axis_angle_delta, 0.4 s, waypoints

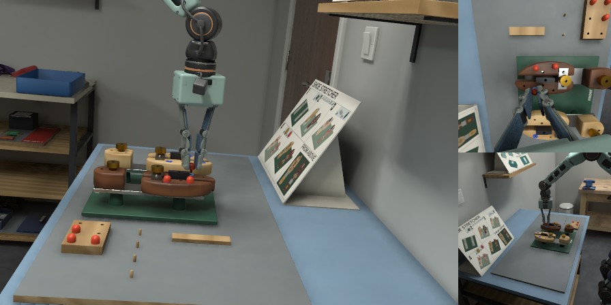R 576 62 925, 0 0 -100, -96 -27 0, 13. Base. Camera 546 -1031 1229, 9 96 -25, 99 -7 10

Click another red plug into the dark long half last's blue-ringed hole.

position: 0.0 0.1 -0.8; gripper: 0.0
base: 0.0 0.0 0.0
